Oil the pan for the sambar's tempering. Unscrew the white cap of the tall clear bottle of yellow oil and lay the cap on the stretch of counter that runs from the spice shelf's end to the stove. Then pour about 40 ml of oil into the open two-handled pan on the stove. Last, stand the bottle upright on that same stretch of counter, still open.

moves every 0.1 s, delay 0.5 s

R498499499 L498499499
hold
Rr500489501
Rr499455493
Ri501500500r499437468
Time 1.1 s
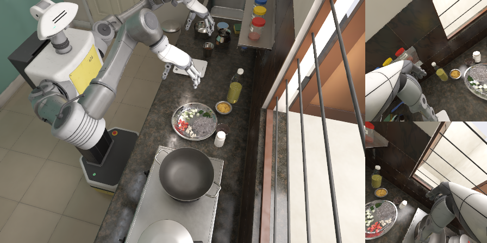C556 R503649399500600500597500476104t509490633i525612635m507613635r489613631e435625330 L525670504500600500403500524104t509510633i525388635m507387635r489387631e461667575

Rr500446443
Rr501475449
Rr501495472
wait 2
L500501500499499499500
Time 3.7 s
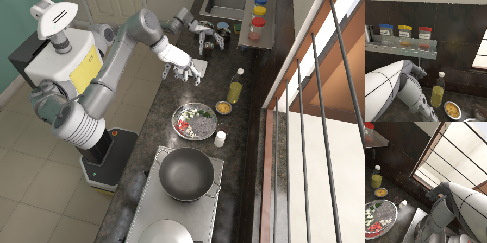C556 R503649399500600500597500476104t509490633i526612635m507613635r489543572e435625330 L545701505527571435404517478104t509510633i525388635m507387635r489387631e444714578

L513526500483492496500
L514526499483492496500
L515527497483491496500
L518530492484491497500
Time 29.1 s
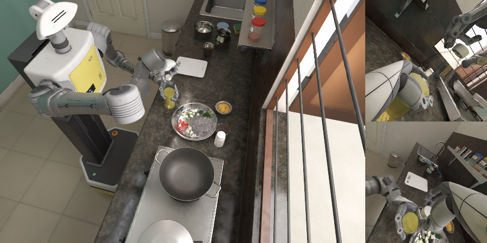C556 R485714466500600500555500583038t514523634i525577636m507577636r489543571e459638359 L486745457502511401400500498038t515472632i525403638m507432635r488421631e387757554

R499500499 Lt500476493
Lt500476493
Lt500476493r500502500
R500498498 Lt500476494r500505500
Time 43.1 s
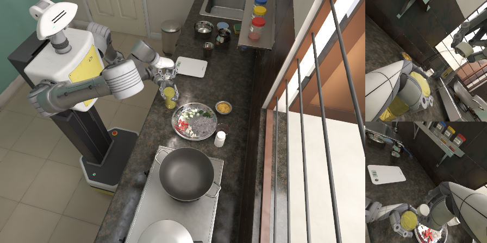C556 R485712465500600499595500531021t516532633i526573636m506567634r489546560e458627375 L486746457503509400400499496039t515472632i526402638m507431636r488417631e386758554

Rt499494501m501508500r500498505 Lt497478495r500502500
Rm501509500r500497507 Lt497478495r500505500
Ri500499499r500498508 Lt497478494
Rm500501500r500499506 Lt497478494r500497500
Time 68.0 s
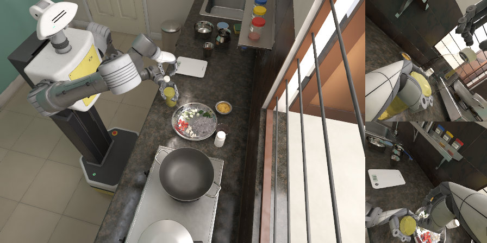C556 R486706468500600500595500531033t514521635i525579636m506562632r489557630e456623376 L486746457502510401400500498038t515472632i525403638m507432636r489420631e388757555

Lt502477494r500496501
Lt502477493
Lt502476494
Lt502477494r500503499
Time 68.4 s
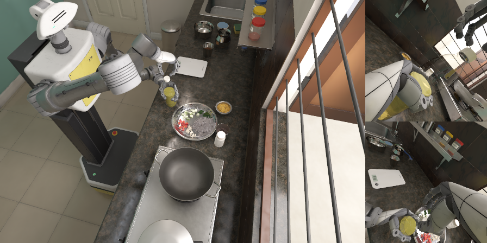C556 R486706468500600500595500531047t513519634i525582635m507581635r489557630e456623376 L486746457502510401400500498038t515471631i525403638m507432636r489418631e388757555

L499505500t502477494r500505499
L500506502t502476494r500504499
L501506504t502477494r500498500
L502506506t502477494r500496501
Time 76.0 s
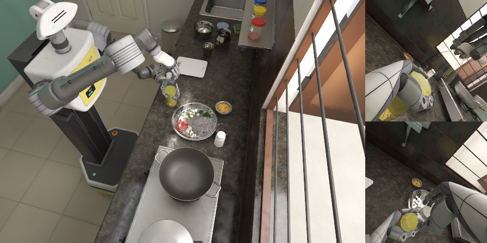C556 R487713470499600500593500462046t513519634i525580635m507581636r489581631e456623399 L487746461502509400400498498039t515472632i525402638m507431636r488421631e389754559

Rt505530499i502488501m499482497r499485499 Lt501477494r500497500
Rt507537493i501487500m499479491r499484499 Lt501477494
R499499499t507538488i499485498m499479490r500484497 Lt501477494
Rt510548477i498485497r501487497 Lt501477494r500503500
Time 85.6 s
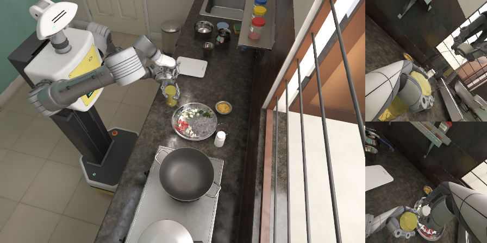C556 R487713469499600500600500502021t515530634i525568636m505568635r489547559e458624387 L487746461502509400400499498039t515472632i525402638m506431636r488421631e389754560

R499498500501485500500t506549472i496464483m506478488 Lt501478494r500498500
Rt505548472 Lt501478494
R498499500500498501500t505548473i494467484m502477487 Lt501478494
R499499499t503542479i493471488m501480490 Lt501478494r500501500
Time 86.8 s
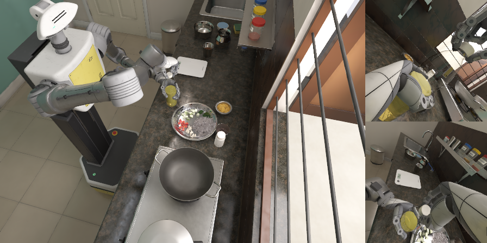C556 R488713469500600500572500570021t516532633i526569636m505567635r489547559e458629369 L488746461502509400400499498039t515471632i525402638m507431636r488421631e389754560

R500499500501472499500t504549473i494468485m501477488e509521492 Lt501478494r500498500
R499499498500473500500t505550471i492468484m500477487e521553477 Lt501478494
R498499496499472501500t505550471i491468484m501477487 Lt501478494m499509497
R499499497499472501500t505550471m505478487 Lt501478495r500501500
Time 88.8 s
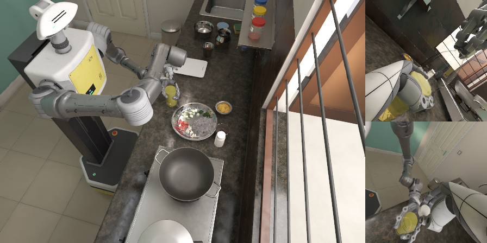C556 R487713469500600500472500596021t515531634i529567636m508567635r489547560e464649365 L487746460503510400400500497039t515472632i526402638m506431636r488418631e389754559

R498500499499479500500 Lt502477494
R498500499500470500500t500504500i496495499m499499500r500497511e509522524 Lt502477494r500501500
R499500499500462500500t501512498i496491498m499495499r500497510 Lt502478494m500509497r500504500
R499499499499456500500t502523494i496486496m499490496r500498506 Lt501478494i499504501
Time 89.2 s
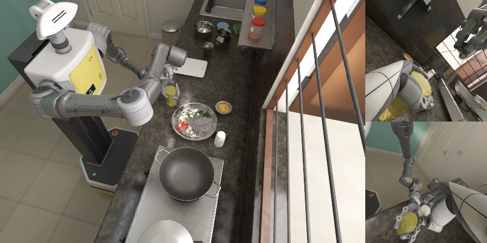C556 R487713469500600500472500596022t515530634i529568636m507568635r489547560e464649365 L487746461502510400400500498039t515472632i526402638m506431636r488421631e389754559

R499499500499453500500t503532489i497482494m499486494r500501497e505513551 Lt501478495r500498500
R499499500499452500500t503528490i497484494m500487494r500500497 Lt501478495
R498499500499452500500t502525492i497486495m500489495r500500497e498499554 Lt501478494
R498499499499454499500t501516496i497489497m501493498r500501497e494481551 Lt501477494i500507501r500501500
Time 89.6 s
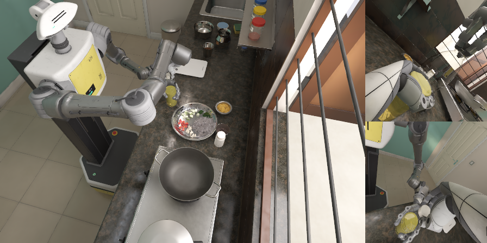C556 R487713468500600500447500585025t515528634i528570636m507569635r489546561e467656371 L487746460503510400400500497037t515472632i525405637m506431636r488418631e389754559

R499499499499459499500t500514497i498491498m500495498r500501497e491475544 Lt501478494r500504500
R499499499498466499500t500511497i498493498m500496498r500501497e490479536 Lt501478495
R499499498498473499500t499507498i498494498m500497498r500501497e491483528 Lt501478495r500498500
R499499498499480499500t499505499i498495499m500498499r500501499e493485521 Lt501478495
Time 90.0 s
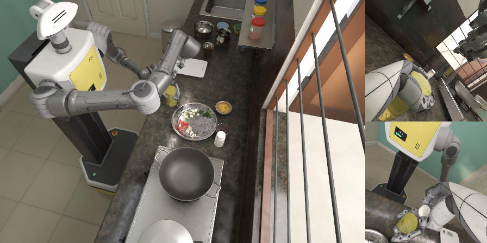C556 R487713469500600501406500534022t515530634i528568636m506568635r489545566e469662389 L488746460502510400400499497039t515472632i525403638m507431636r488418631e389754559

R499499499500487499500t499509498m500497499r500500501e495489514 Lt501478494
Rt499514497i499492498m500495498 Lt501478494r500501500
Rt499517496i499491497m500493498 Lt501478494r500504500
R499500498499500500500t499516496r500501499 Lt501478495
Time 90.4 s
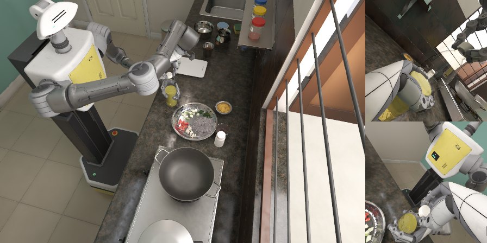C556 R487713469500600501403500476023t515529634i527569636m506569635r489545562e466655406 L488746461502509400400499498038t515472632i525403638m507431636r488421631e389754559

Rt499515496 Lt501479495r500498500
R499499499500500500500t498512497i499493498m500495498r500501498 Lt501478494
Rt499506499i499497499m500498499r500499500 Lt501478494
Rt500501500i499500500m500499500r500499501 Lt501478494r500501500
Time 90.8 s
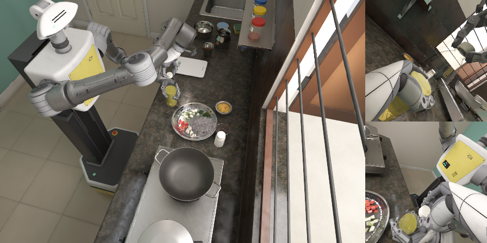C556 R487713469501600501410501456024t515528634i526569637m506569635r489546562e464650411 L488746461502509400400499498038t515471632i525403638m507431636r488418631e389754559

Rt500499500i500501500m500501500 Lt501478495r500504500
Lt501479495
Rt500499500i500501500m500501500 Lt501478494r500498500
Ri500501500m500501500 Lt501478494
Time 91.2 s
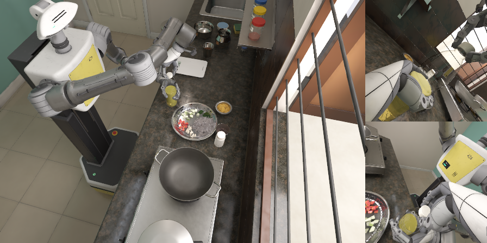C556 R487713469501600500410500456023t515529634i527568636m506568635r489547561e464650411 L488746461502510400400499498038t515471632i525403638m507431636r488418631e389754559

Rt499496500i500505500m500506500r500500501 Lt501478494
Rt499492499i500510499m500510499r500499505 Lt501479495r500501500
Rt499492499i499511499m500510499r500498507 Lt501479495r500504500
Rt499496500m500506500r500498507 Lt501479495
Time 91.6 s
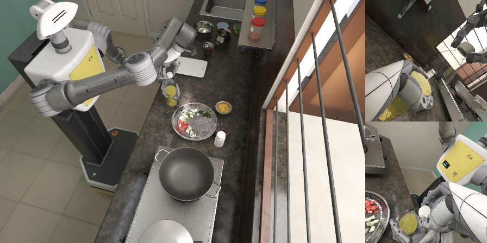C556 R487713469501600500410501456027t515527635i527570636m506570636r489546562e464650411 L488746461502509400400499498039t515472632i525403638m507431636r488421631e389754559

Rt500500501i499503500 Lt501478494r500498500
Rt500502500r500500502 Lt501478494
Rr500500501 Lt501478494
Rr500500501e502511498 Lt501479495r500501500
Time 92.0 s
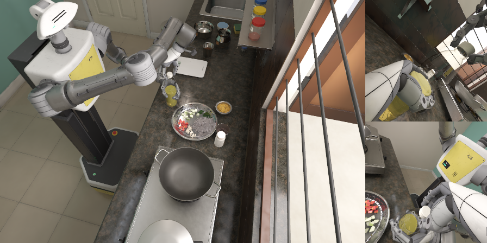C556 R487713468500600500410500456036t514523634i527575636m506575635r489545563e464650411 L488747461502509400400499498038t515471632i525403638m507431636r488418631e389754560

Re504518497 Lt501479495r501504500
R498500499501500497500e504513493 Lt501479495
R497499498502500490500e503498485 Lt501478494r500498500
R496497498503500485500 Lt501478494
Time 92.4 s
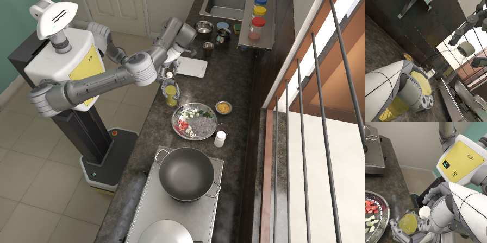C556 R487713468500600500410500456046t513519635i526582636m506581635r489543570e464650411 L488747461502509400400499498038t515471632i525403638m507431636r488418631e389754560

R495497498503500483500 Lt501478494
R496498499504506487500 Lt501479495r500501500
R498498499505517495500 Lt501479495r500504500
R499499499508530500500 Lt501479495
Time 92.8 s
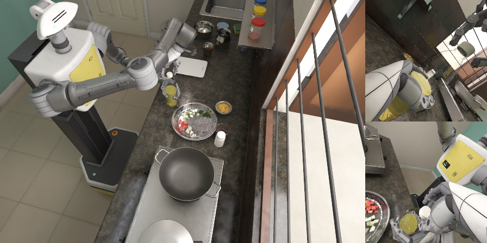C556 R487713469502600501410502456045t514521634i526582636m506581635r489543571e465654409 L488747461502509400400499498038t515471632i525403638m507431636r489421631e389754560

R499499499511541502500e503502466 Lt501478494r500498500
R499499499513548503500 Lt501478494
R499499498513550503500e499499453 Lt501478494
R499499498513550503500 Lt501479495i500507501r500501500
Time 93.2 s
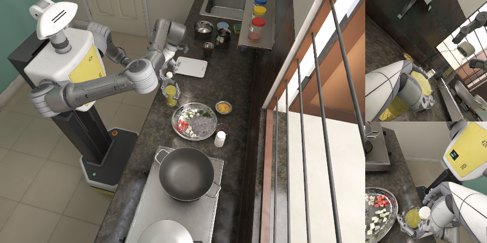C556 R487712468523597504412523459045t514521634i526582636m506581635r489543571e466650401 L488746461502509400400499498038t515471632i525403638m507431636r488417631e389754560

R499499499514550503500e492489452 Lt501479495r500504500
R499499499514551503500 Lt501479495
R499499499514551502500 Lt501478494r500498500
R499499499513546502500e481459479 Lt501478494
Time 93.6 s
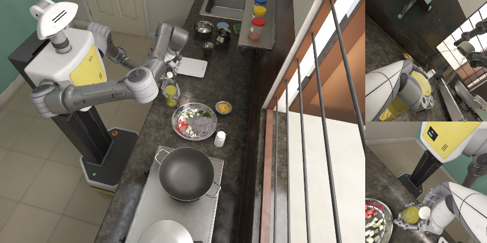C556 R487712469525597504404524514045t514520634i526582636m506581635r489543571e467650387 L488747461502509400400499498038t515471632i525403638m507431636r488418631e389754560

R498498499511536501500 Lt501478495
R498499499509530501500e489478493 Lt501479495r500501500
R497500499508528501500e503523478 Lt501479495r500504500
R497502498510535502500e514564470 Lt501478494
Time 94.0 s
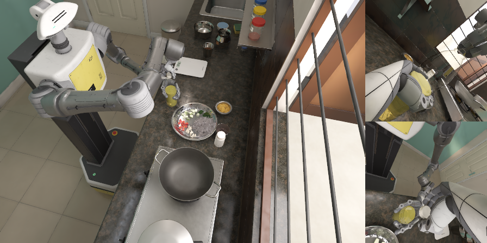C556 R488712468524597502439513578045t514520634i526582636m506581635r489543571e464644369 L488747461502509400400499498039t515471632i525402638m507431636r489421631e389754560

R500501498512545501500 Lt501478494r500498500
R501498499513550501500 Lt501478495
R500497501513550501500 Lt501479495
R499499502511544500500 Lt501479495r500501500
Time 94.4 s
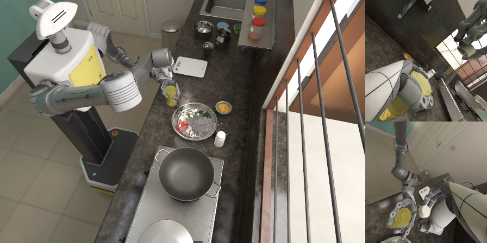C556 R487712468524597503491500600045t514520634i526582636m506581635r489543571e457629364 L487746461502509400400499498039t515472632i525402638m507431636r488417631e389754560

R500500501508535500500 Lt501478494r500504500
R501500500503521505500 Lt501478494
R502499499498509512500 Lt501478495r500498500
R503499499496502515500e499483506 Lt501479495
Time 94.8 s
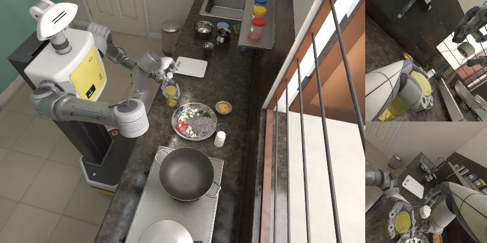C556 R487712468522598504548486587045t514520634i526582636m506581635r489543571e463654356 L488746460502510400400499498038t515471632i525402638m507431636r488418631e389754560

R502498500496500515500 Lt501479495
R500498500498500510500 Lt501478494r500501500
Lt501478494r500504500
R499499498500500501500 Lt501478495
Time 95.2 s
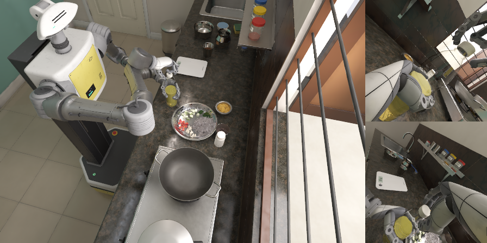C556 R487712469520598505584481551045t514520634i526582636m506581635r489543571e466662364 L488747461502509400400499498038t515471632i525402638m507431636r488421631e389754560

Lt501479495r500498500
Lt501479495
Rt500501500i500498500m500499500 Lt501478494
Rt501504500i500495500m500495500 Lt501478494r500501500
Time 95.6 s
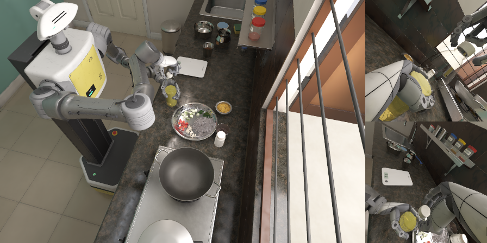C556 R487712469500600500587500550045t514520634i526582636m506581635r489543571e466657366 L488747461502509400400499498039t515471632i525402638m507431636r488417631e389754560

Rt501508500i500492500m500492500 Lt501478495r500504499
Rt502510500i500490500m500490500 Lt501479495
Rt502510500 Lt501479495r500499500
Rt500503500i500497500m500495500 Lt501478494r500496501
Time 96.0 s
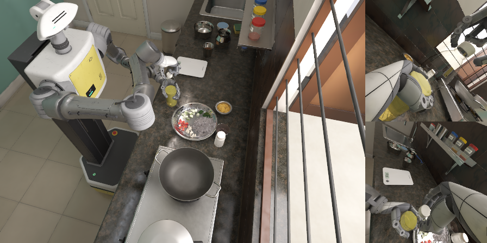C556 R487712468499600500587501550045t514520634i526582636m506581635r489543571e466657366 L488747461502509400400499498039t515471632i525402638m507431636r488418631e389754560

Rt500505499i499495499m500496499 Lt501478494r500497501
Rt502526490i498484495m500486494r500500498 Lt501478495r500501500
Rt506545477i497475490m499478488r500500497 Lt501478495r500504499
Rt507550471i496471488m499474486r500500497 Lt501478495r500502500
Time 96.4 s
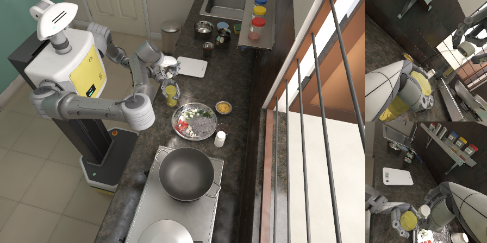C556 R487712468499600500587501550030t515527634i526574636m506574635r489543571e466657366 L488747461502509400400499498039t515472632i525402638m507431636r488421630e389754560

R499499499500499500500t507550472i495471488m499473487r500500497 Lt501478494r500498500
R499499499500493500500t507548473m501475488r500500497 Lt501478494
R499499499500485500500t506544476i494472489m501479490r500500497 Lt501478494
R499499499500476500500t504538482i495477491m503483492r500501497 Lt501479495r500503500
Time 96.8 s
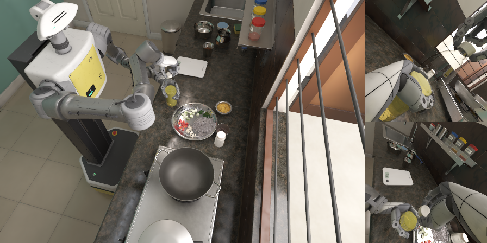C556 R487712468499600500587501550024t515531634i526571636m506570635r489543571e466657366 L488747461502509400400499498039t515471632i525402638m507431636r488418631e389755560

R499499499500468500500t503531487i495480493m506490495r500501497 Lt501479495r500504500
R498499500500462500500t501522492i493483495m504495498r500501497 Lt501478495r500503500
R499499499500459500500t500517494i494485495m502495498r500501497 Lt501478494r500497500
R499499499501458501500t500518494i495484495r500501497 Lt501478494
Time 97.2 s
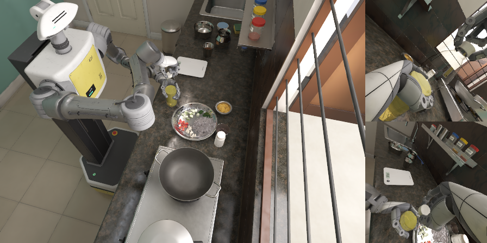C556 R487712468499600500585501553020t516533633i527571636m503567634r489544567e466657365 L488747461502509400400499498038t515471632i525402638m507431636r488418631e389754560

R499499499501458501500t501519494i495483495r500501498 Lt501478494
R499500500500458500500t502526490i495479493m501491496r500501499 Lt501478495r500502500
R498499500500457500500t502531487i495477492m501488495r500501500 Lt501478495r500504500
R498499500500457500500t503535485i495475491m501487495 Lt501478495
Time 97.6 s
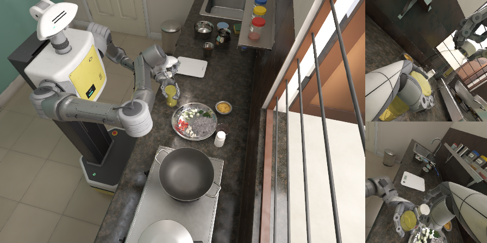C556 R487712468500600499555501584020t516534633i529572636m505567634r489545563e464658359 L487746461502509400400499498039t515472632i525403638m507431636r488421631e389754560

R498499499499457501500t504537483i494474490m500486494 Lt502477494r500497500
R497499499499457500500t504537483i494474490m500486494 Lt502477494
R497500499499457500500t503535485i495475491m500487495e506508542 Lt502477494
R498500499499457500500t503533486i497475491m501488495 Lt502477494r500503500
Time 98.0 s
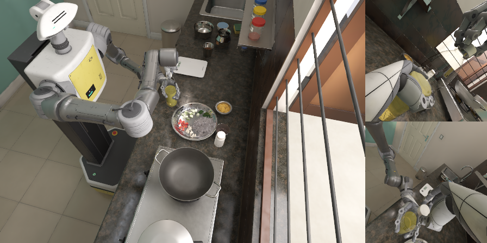C556 R488712468500600500498500600021t516533633i527572636m506567634r489546560e465659360 L487746461503509400400500497039t515472632i526403638m507431636r488418631e389755559

R498500499498457500500t502532487i496476492m501489496e502497548 Lt502477494r500505500
R498500499498457500500t502530488i495478492m501491496e499486548 L500502501t502477494
R498500499498457499500t502528490i495479493m500492497e496474547 Lt502477494r500497500
R499500498498458499500t501525491i495481493m500493497e492466546 Lt502477494
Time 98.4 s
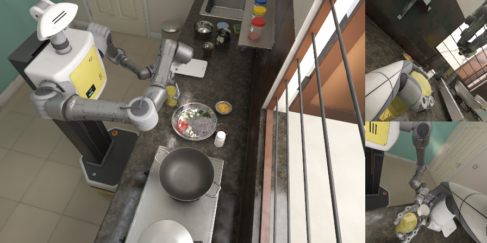C556 R488711469501600501434500575020t516533633i526572636m505566634r489547560e469668376 L487746460503510401400500497039t515472632i526403638m507431636r488417631e388755559

R500500498498459499500t501524491e490468545 Lt502477495
R500499497498466499500t501523492m501494498e490475536 Lt502478495r500502500
R499498498499474499500t501525491m501493497e492483525 Lt502478494r500504500
R499497497499483499500t502530488i497478492m501491496 Lt502477494
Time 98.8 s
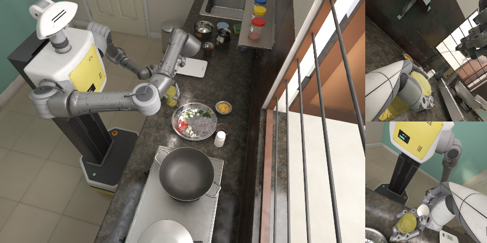C556 R487711469500600501405500531020t516533633i528571636m506566634r489547560e469666390 L487746460503510401400500497039t515472632i526403638m507431636r488421631e388754559

R499497498499488499500t502528490i497479493m501492497e496493512 Lt502478494r500497500
R499498498499493500500t502532487i496477492m500490496 Lt502478495
Rt502532487 Lt502478495
Rt502528490i496479493m500492497 Lt502478495r500503500
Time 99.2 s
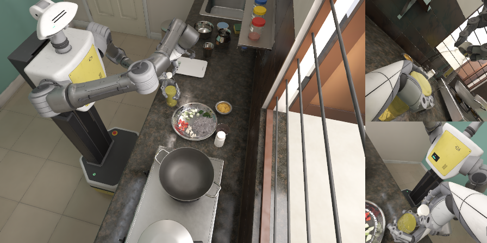C556 R487711469500600501403500475021t516532633i526572636m506566634r489547560e466654407 L488746460502510401400500498039t515472632i526403638m507431636r488418631e389755559

Rt502530488i497478492m501491496 Lt502478494r500505500
Rt502530488 Lt502477494
R499498499500498499500t502529489m500492497e498497504 Lt502478494r500497500
R499498499500495499500t501529489e497495505 Lt502478495
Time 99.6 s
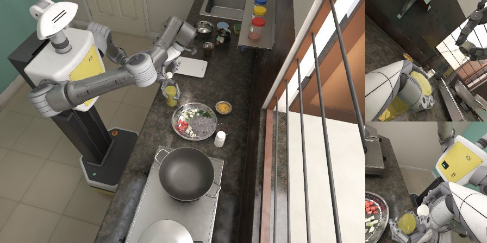C556 R487710469500600500410500456021t516532633i526571636m506566634r489547560e464650411 L488746460502510401400500498038t515471632i526403638m507431636r488418631e389754559

R499498499500494499500t501528489i496479492m500493497 Lt502478494
R499497499500495500500t501528490i496479493 Lt502478494r500502500
R499496499t501528490 Lt502478494r500505500
R499494500t501528490 Lt502478495r500504500
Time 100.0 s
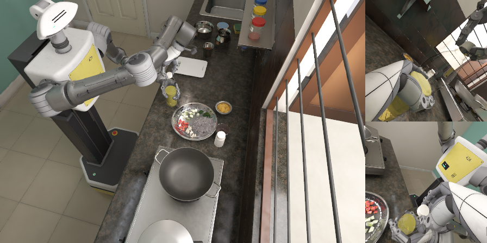C556 R487710469500600500410500456021t516532633i527571636m507566634r489547560e464650411 L488746460502510401400500498038t515471632i526403638m507431636r488421631e389754559

R499494500t501524491i496481493m501495498e500503502 Lt502478495r500497500
R499494499t500523492e501504501 Lt502478495
R499495499t500518495i497484495m501498500 Lt502478494
R499494499t500520494i497483494m500496499 Lt502478494r500502500
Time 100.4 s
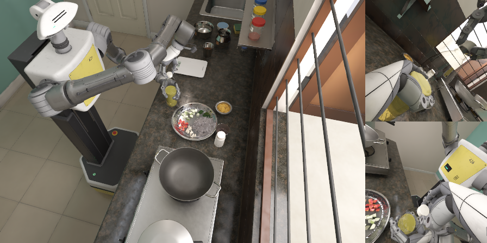C556 R487710469500600500414500449021t516532633i527571636m506566634r489547560e463649413 L488746460502510400400499498038t515471632i526403638m507431636r488418631e389754559

Rt500521493i497482494 Lt502478494r500505500
Rt500521493 Lt502478495
R498499499t500521493 Lt502478495r500497500
Rt500523492i496482494m501495498 Lt502478495
